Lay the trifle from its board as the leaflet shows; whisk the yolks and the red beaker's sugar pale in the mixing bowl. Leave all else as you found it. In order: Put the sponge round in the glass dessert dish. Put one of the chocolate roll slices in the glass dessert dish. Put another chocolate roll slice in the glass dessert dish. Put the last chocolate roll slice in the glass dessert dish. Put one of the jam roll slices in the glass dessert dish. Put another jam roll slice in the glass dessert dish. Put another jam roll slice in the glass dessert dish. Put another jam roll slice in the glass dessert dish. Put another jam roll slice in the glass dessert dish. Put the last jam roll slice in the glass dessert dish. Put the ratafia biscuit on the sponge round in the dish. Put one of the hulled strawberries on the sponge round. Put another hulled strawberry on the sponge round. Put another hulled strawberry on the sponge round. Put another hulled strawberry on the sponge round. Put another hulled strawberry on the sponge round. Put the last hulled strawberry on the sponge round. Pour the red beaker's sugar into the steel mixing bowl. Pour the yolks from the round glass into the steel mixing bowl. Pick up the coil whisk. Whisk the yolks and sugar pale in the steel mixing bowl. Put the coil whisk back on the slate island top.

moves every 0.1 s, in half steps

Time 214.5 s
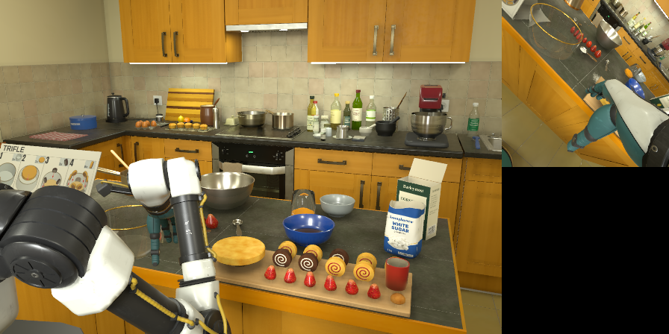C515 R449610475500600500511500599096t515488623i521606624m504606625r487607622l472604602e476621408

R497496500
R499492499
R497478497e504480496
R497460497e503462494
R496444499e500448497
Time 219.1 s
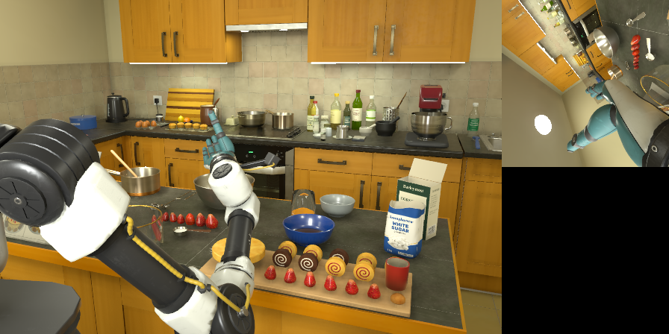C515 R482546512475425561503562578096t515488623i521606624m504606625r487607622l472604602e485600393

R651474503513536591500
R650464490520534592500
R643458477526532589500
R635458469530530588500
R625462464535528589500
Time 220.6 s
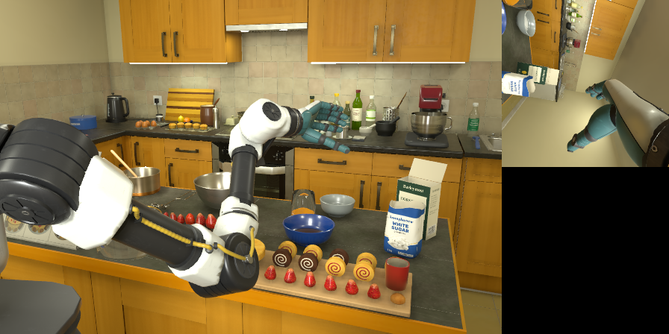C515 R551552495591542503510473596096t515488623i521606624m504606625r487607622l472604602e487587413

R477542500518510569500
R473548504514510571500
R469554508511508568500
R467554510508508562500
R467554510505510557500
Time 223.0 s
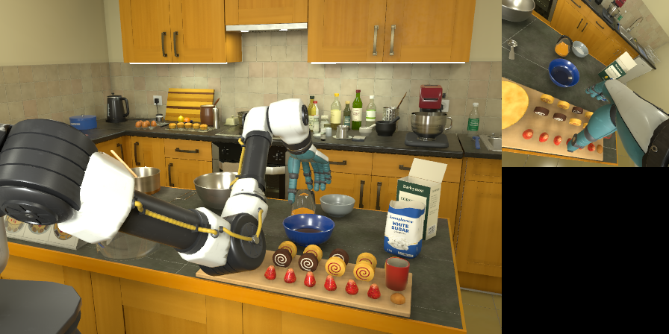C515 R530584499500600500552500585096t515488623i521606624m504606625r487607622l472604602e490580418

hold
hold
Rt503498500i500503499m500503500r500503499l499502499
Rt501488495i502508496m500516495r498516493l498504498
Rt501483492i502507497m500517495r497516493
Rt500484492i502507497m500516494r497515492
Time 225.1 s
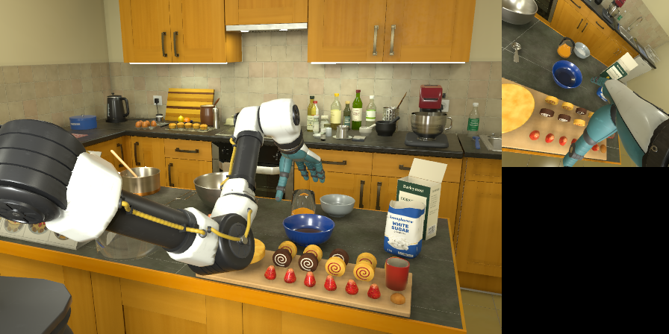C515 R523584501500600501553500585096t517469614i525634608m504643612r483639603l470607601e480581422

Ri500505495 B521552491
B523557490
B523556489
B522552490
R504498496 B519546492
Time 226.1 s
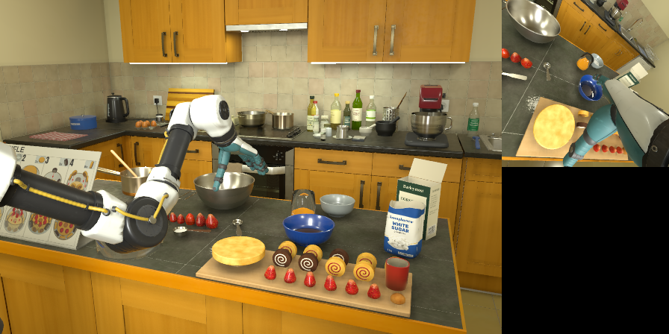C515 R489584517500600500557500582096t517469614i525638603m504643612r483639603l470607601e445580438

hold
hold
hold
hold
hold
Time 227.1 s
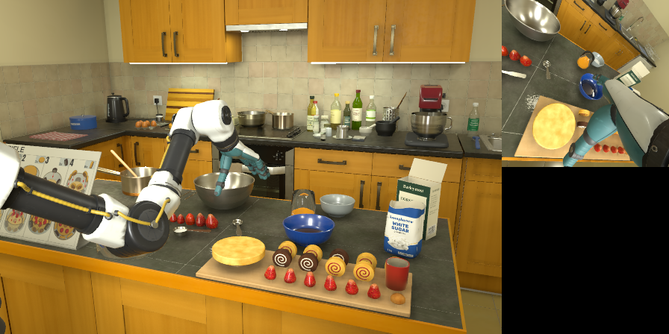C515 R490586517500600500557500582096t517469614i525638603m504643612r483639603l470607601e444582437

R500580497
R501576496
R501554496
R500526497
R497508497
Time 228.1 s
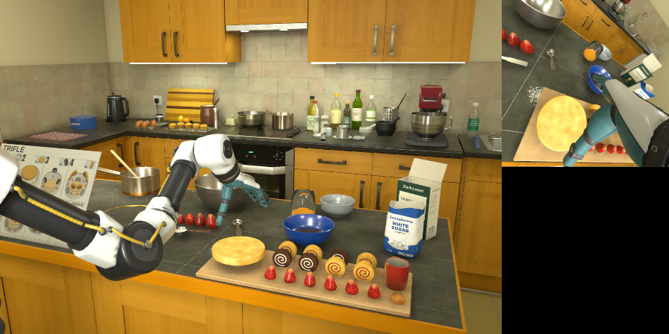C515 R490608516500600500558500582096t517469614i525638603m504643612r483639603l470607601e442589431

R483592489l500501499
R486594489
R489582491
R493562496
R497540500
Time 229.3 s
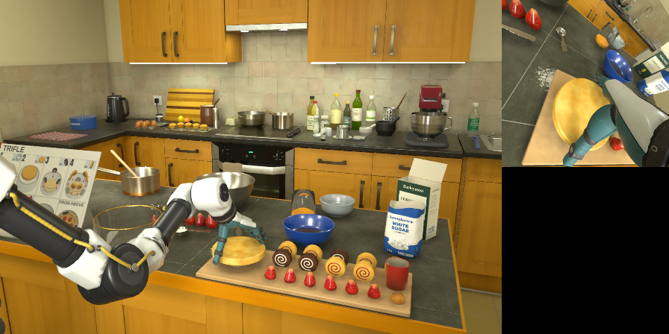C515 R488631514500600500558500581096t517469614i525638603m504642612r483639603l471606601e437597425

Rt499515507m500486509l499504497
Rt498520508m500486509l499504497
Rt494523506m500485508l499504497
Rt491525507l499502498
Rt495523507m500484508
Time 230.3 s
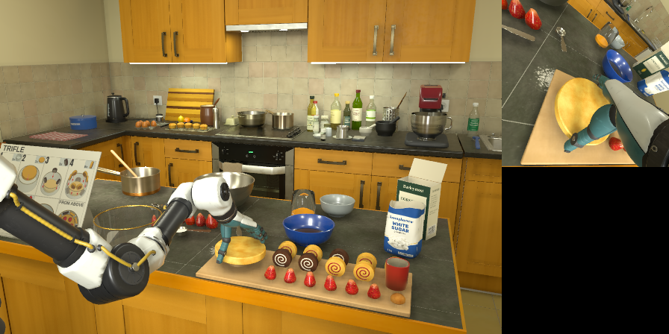C515 R488631514500600500558500581096t521486621i525638603m502632619r483639603l471608600e437597425

hold
R496490499
R496478499
R497462500
R493448501
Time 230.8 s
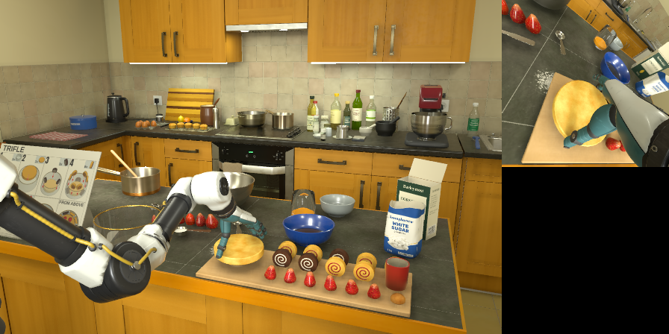C515 R488626515500600500558500581096t523492623i525638603m503624624r483639603l471608600e437597425

R467440510499490501500t508507502
R439436521497480503500t508505501m500495502
R415442533496472504500t505503500m500497501
R402450537496468504500t499503501
R392460542494464506500
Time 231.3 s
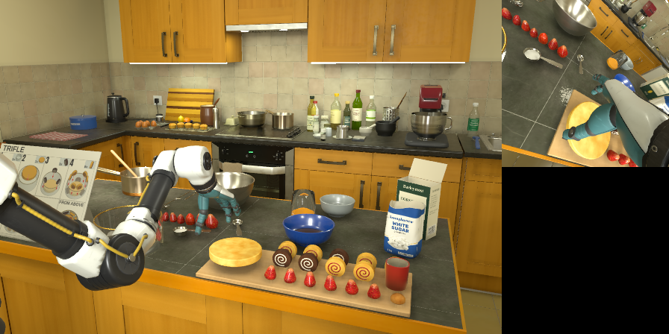C515 R472614520498600497543503590096t530500625i525638603m503616627r483639603l471608600e433596432

R391466540496462504500
R389472542497460503500
R391476540499458501500
R388480540500458503500
R388484540501458501500
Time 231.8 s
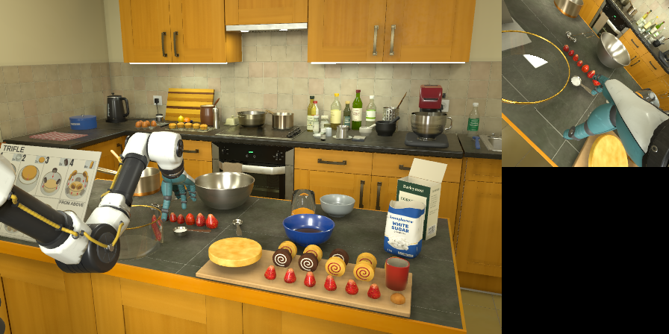C515 R442608532497600494505506600096t528501626i525638603m503616627r483639603l471608600e418594445

R387488541504458501500
R388494540506456500500
R387498541506456500500
R389504539507456499500
R406510533507462499500
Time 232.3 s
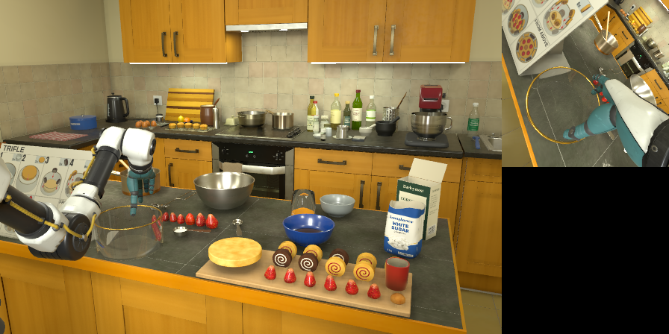C515 R414608542500600498468502595096t528501626i525638603m503616627r483639603l471608600e401591453

R431514523506472500500
R462508512503486500500
R486502503
hold
hold
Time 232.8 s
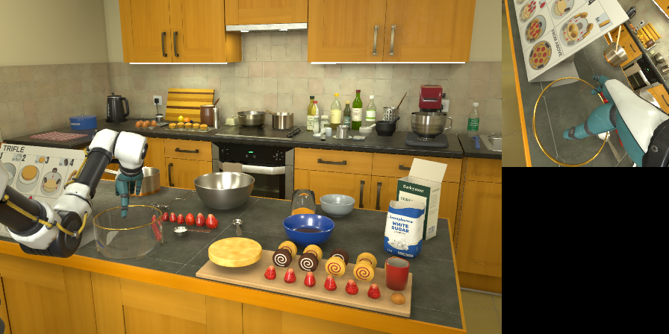C515 R408610545500600499459500591096t528501626i525638603m503616627r483639603l471608600e396590455

hold
Rt494493499m501510495
Rt488476493m501515493
Rt490472490m501515493
Rt495476489m500514492
Rt499487493m500513491
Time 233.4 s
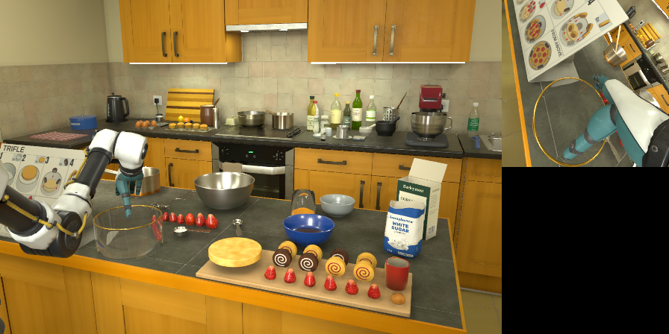C515 R408610545500600500459500591096t518477619i525638603m504631620r483639603l471608600e396590455

hold
hold
hold
hold
R521494487500510500500
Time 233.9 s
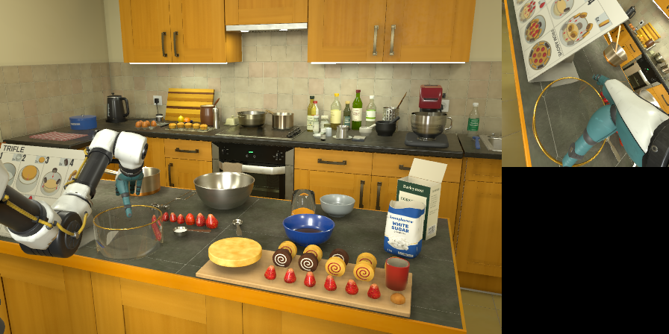C515 R408610545500600500460500591096t517469614i525638603m504642612r483639603l471608600e396590455

R551494475496522501500
R587494463493536501500
R612494451493546501500
R622492444494550500500
R624490443494552500500
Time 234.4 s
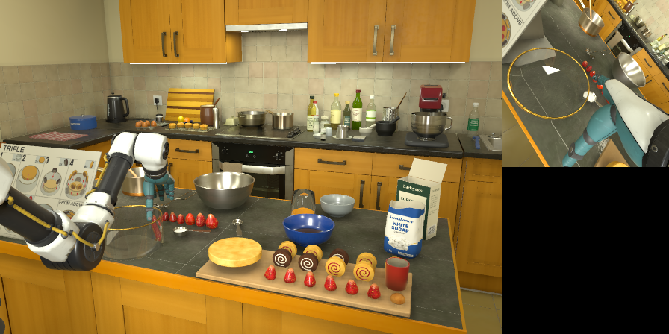C515 R434609534498600495494505600096t517469614i525638603m504642612r483639603l471608600e410595448

R623490446496552499500
R623492446499550499500
R624492443500548497500
R625490442501548496500
R624490443503546494500
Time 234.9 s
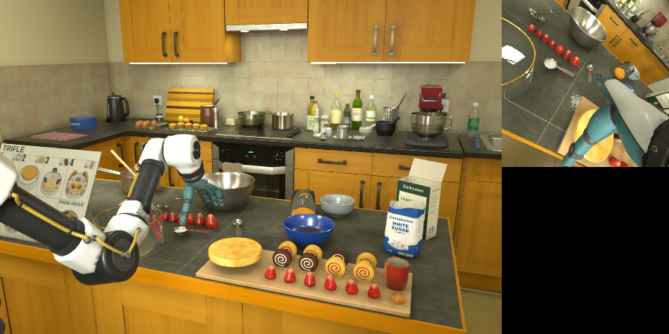C515 R466608521497600496537505593096t517469614i525638603m504642612r483639603l471608600e430595436

R618490446506544494500
R598492454506536494500
R570492465506526494500
R537496481503514497500
hold
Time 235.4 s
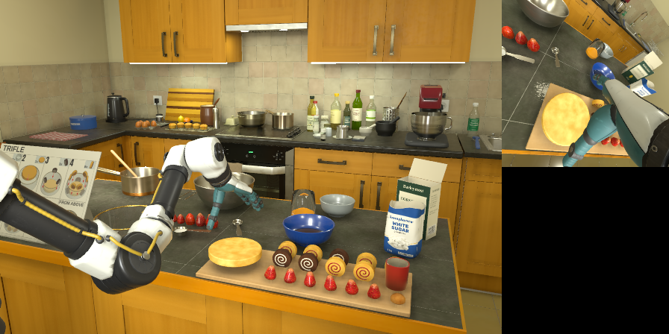C515 R486607512499600500558500581096t517469614i525638603m504642612r483639603l471608600e442592426

hold
hold
hold
R499540499
R497584497
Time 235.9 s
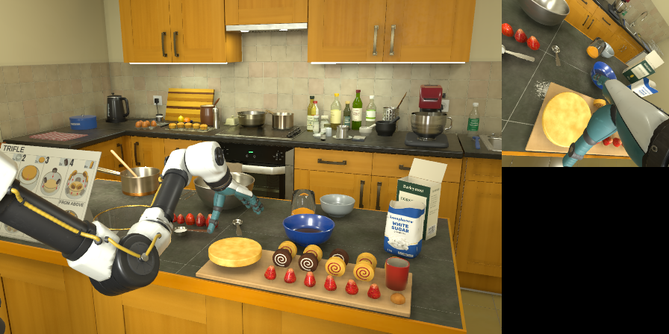C515 R485612512499600500558500581096t517469614i525638603m504642612r483639603l471608600e442593425

R496602496
R497588497
R497564500
R497538500
R496516499
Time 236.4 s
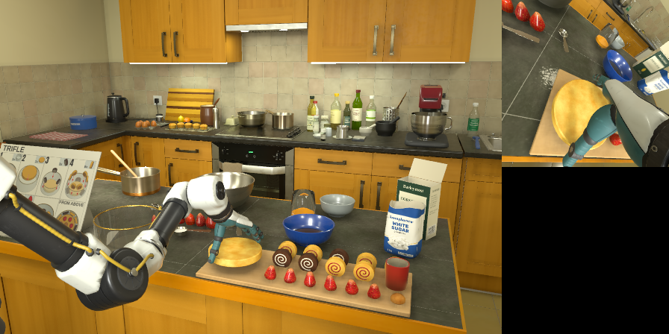C515 R485630512499600500558500581096t517469614i525638603m504642612r483639603l471608600e437598422

R497504497
hold
hold
Rt499505503m500486509
Rt498515508
Rt497520508m499486508
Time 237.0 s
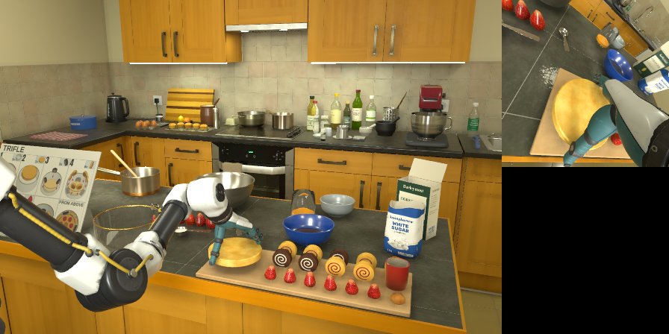C515 R485631512499600500558500581096t517474617i525638603m504633618r483639603l471608600e437599422

Rt495523507m500499500
Rt492529507m500487506
Rt493525507m501483508
Rt504518506m501478511
Rt507516506m500477511
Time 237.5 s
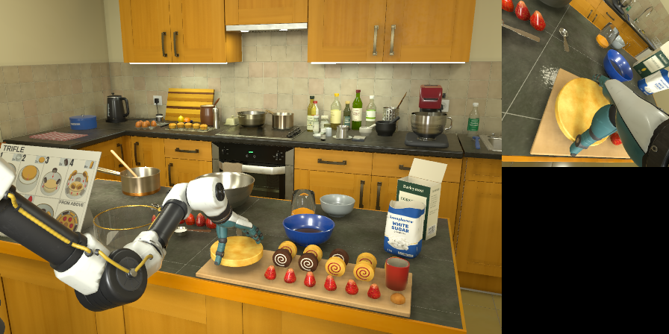C515 R485630512499600500558500581096t510485620i525638603m503635616r483639603l471608600e437599422

Rt509515505m500479510
Rt508516505m500482508
Rt507516505m502484507
hold
hold
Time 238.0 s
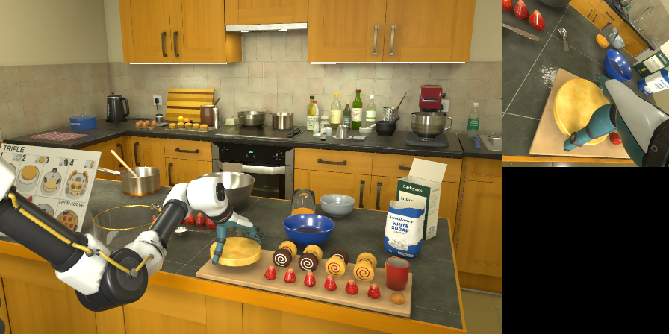C515 R486630512500600500558500581096t522488622i525638603m502629620r483639603l471608600e437599422

R497492500
R497484500
R497474500
R497466500
R499456499
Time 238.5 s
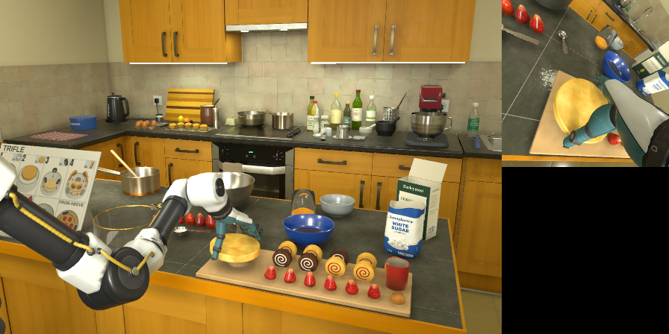C515 R485628512499600500558500581096t524490623i525638603m503627621r483639603l471608600e438598422

R497450497
R497464497
hold
R499494499t495510502
Rt492510502
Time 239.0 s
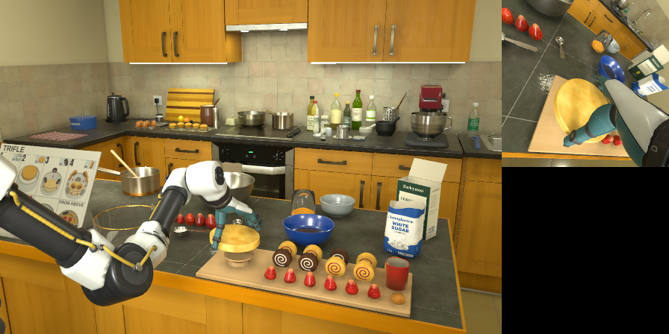C515 R485621512499600500558500581096t523492624i525638603m503626622r483639603l471608600e439596423

Rt491510502
R489490503499498499500t498510502
R474478508497494500500t508509502m500489504
R452468519497486503500t517508502
R430462529497476503500
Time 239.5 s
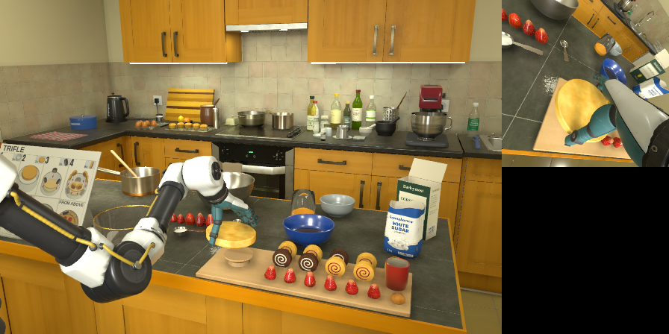C515 R481618514499600499554502584096t526494624i525638603m502624622r483639603l471608600e437596425

R413462535496470504500
R406462536496468504500
R404466539496466504500
R402470540497464503500
R402474540500464503500
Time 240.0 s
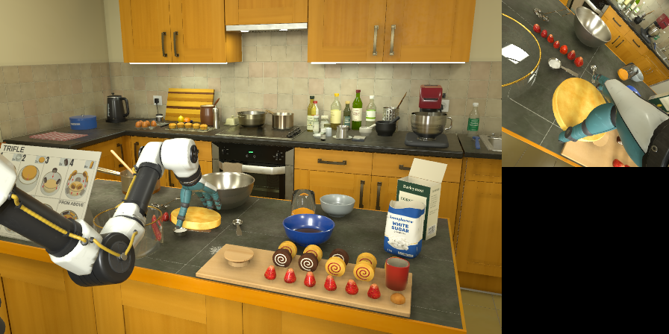C515 R458610524497600495528506596096t534494624i525638603m502623623r483639603l471608600e426596438

R402478540500462503500
R399482540500460503500
R399484540501460501500
R398488539503460500500
R398492539506460500500
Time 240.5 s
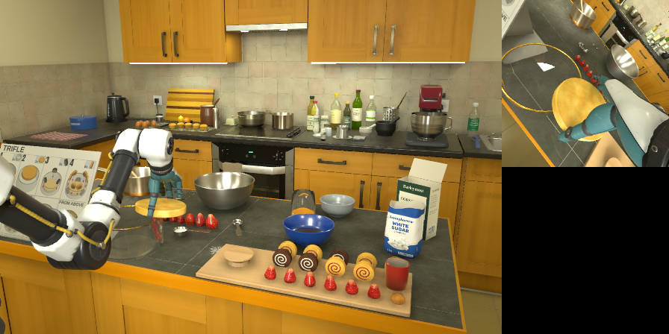C515 R436607533497600494498506600096t534494624i525638603m502623623r483639603l471608600e411594448

R398498539506460500500
R401502539507460499500
R411506535507464499500
R430512526507470499500
R456512515506480500500
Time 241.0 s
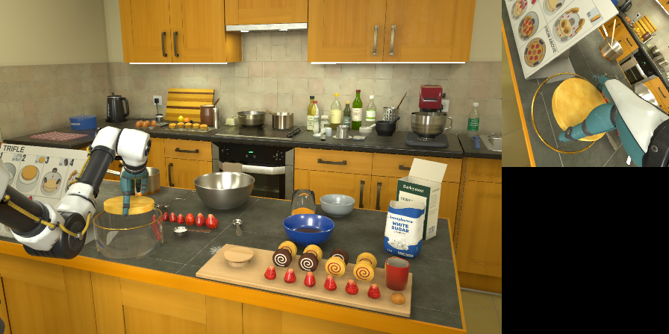C515 R410608543500600499462501593096t534494624i525638603m502622623r483639603l471608600e398591454

R480504505
hold
hold
R496496499
R497502500
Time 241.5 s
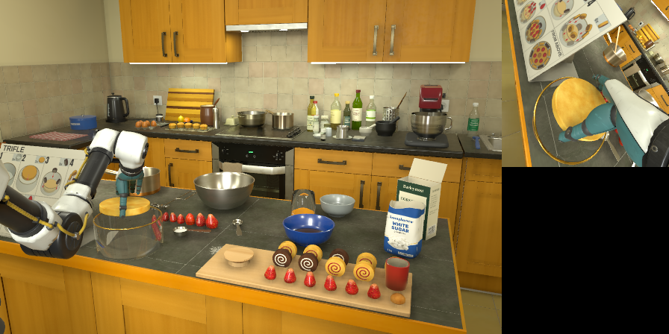C515 R408609544500600500459500591096t534494624i525638603m502622623r483639603l471608600e397591454

R503538500
R510578499
R509600497
R504596499
R499576499
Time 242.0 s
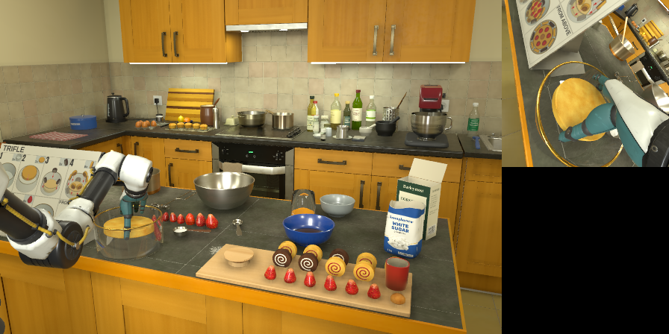C515 R410628545499600500459500591096t534495624i525638603m502622623r483639603l471608600e398595450

R496552499
R496532499
R497520497
R499508499
hold
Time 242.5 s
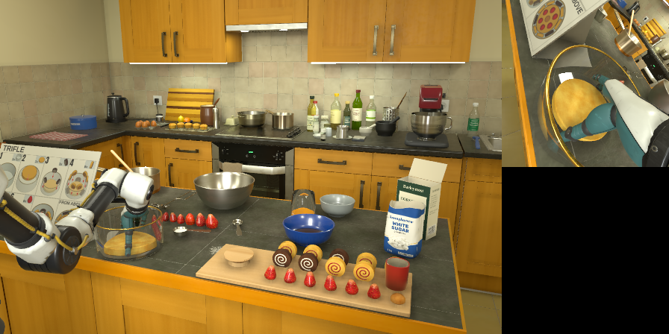C515 R410637545499600500459500591096t534494624i525638603m502622623r483639603l471608600e398596449

hold
Rt495493498m500509496
Rt484486496m500514492
Rt484482494m500514492
Rt486485494m500512493r501501499
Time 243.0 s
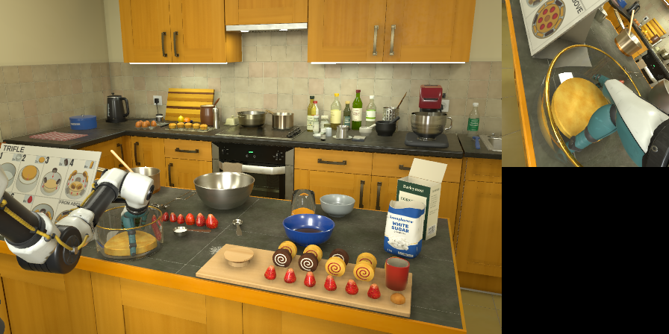C515 R410637545500600500459500591096t520480620i525638603m502636615r483639604l471608600e398596449

Rt496498499m500505497
Rt500505502m500503499r500501499
Rt502511504m500502500
Rt501507503r499501499
Rt500505502r498501499
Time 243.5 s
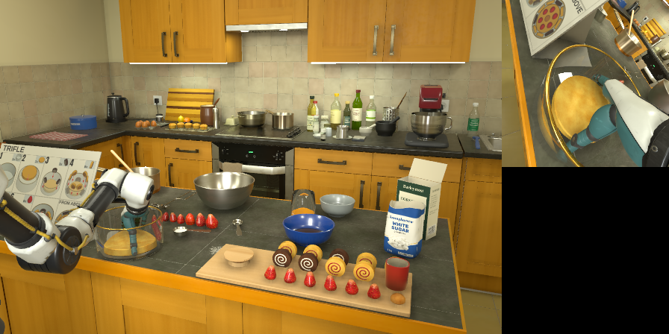C515 R410637545500600500459500591096t518485622i525638603m502642613r483639603l471608600e398596449

Rt496508503m500499500
Rt494511503
Rt494514503r499501500
Rt496515503m500498501
R499490499t498513503m500496503r500501500
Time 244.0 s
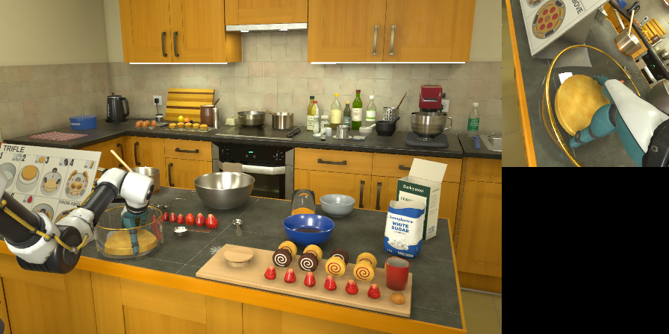C515 R410637545500600500459500591096t512494624i525638603m502645610r483639604l471608600e398596449

R497474500t499509502m500493506r501501498
R497452500t498503500m501489508r501504495
R497428500t497494498m501490508r501505495
R499416499t504487497m500501500r500505495
R499410499t507487497m500506496r498505495
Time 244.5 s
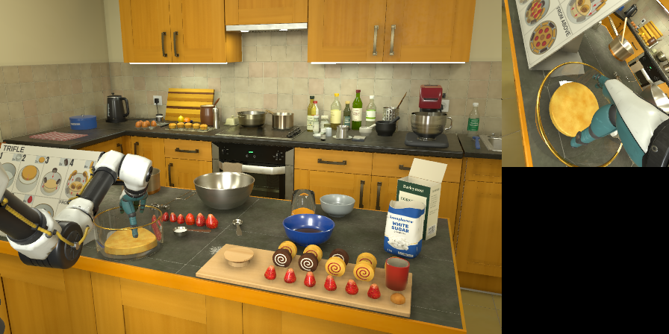C515 R410623545500600500459499591096t512492624i525638603m502636617r485640603l471608600e398595451

R497430500r496504495
R497462500t502495499m500504497r497504495
R497488497t497496499m501502498r499500500
Rt496496499r501496503
Rt496497499m501501499r501496504
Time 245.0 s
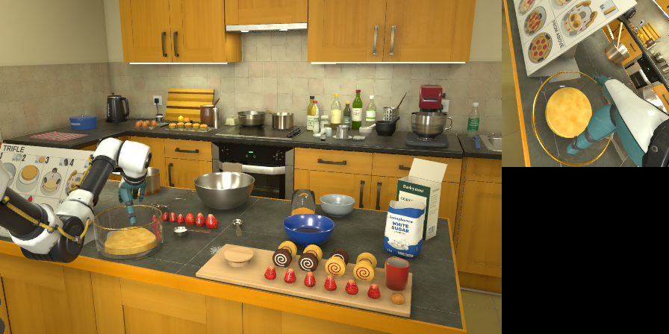C515 R410616545499600500459500591096t513483621i525638603m503642613r482642601l471608600e398592453

Rm501501499
Ri498496504m500493504r501499501
Rt501502501i495486512m500460513r501480514l500492504
Rt502504502i491475518m501416495r504429514l504464508
Rt503505502i492473516m502415464r506405480l508437488
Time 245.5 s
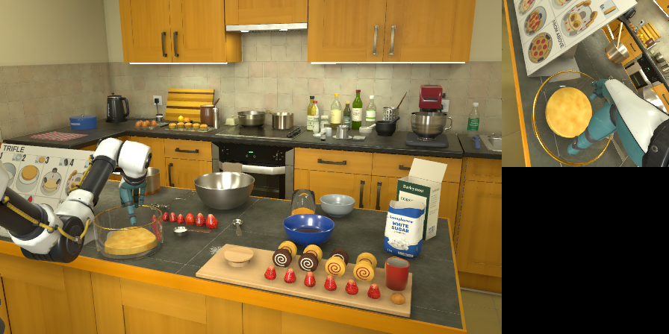C515 R410616545499600500459500591096t513485622i518620617m504576620r485592620l473584608e398592453

Ri495480510m502447450r506426453l507443462
Rr503470453l503469457
Rl500495473
Rl501500491
R496502501t500510501i500495501r500500497l501501494
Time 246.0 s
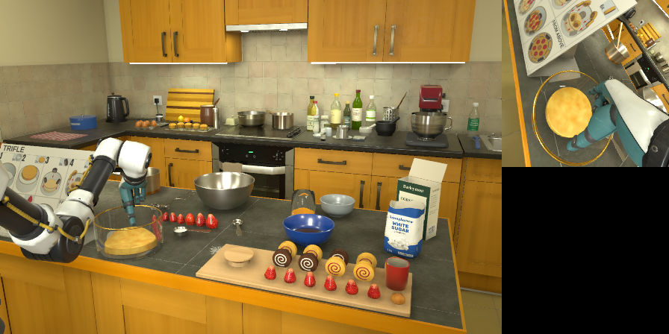C515 R410616545500600500459500591071t515488623i515605624m506544575r490540568l478539563e398592453

R493522515i500489501l501500496
R487542530i500492501
R484554532t500506500i500494500
R486554528t500506501i500495501m501500499
R490546515t500514501i500487501m501500497r500501498l500500498
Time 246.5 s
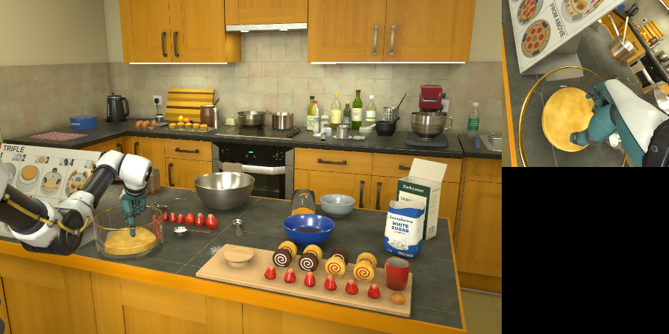C515 R407626551499600500459500591053t515501624i515593625m506544575r490540566l479539560e397590455

R496534504t500501500i500499500m500500499r500501500l501500500
R497524497m500500501l500500501
R499516496r500500501l500500501
Rt500497500
Rt500498500
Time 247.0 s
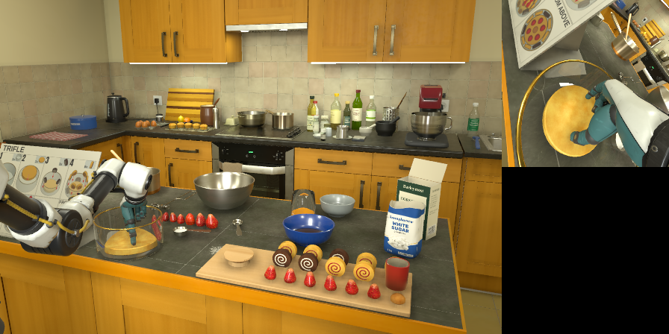C515 R407632552500600500459500591051t515502624i515592625m506544575r490541566l479539560e397590455

R499504493t500498500
R499502490
R500502486
R500502486t500498500
R500502486
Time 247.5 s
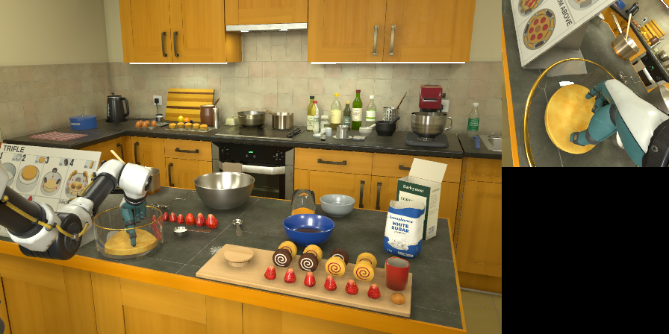C515 R407632550500600500459500591052t515501624i515593625m506544575r490541566l479539560e397591454

R500502486
R500502486i499500500
R500502486
Rt501500500
R499502493
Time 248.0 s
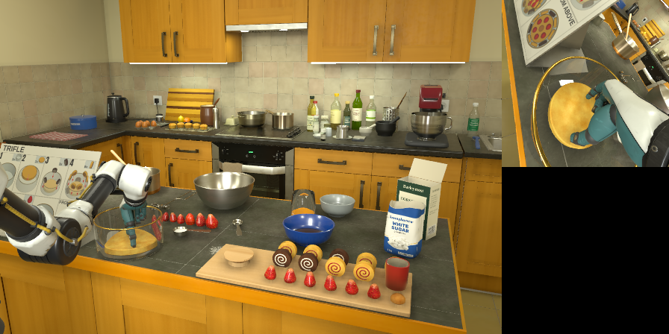C515 R408632548500600500459500591053t515501624i514593625m506544575r490541566l479539560e397593452

Ri501500500
Ri501499500
Rt501500500
R497492497500506500500
R497476497500518500500t501501500
R496462499500536500500
R496462501500556500500t500501500
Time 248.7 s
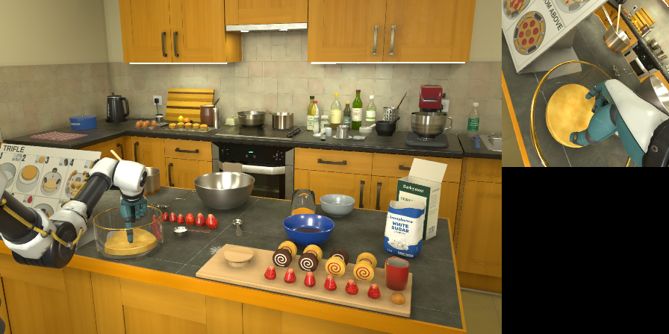C515 R408628548499600500476500597052t516501624i515592625m506544575r490541566l479539560e394594451

R496470501500564500500
R496474501500562500500
R497480503500546497500
R499488501500524497500
hold
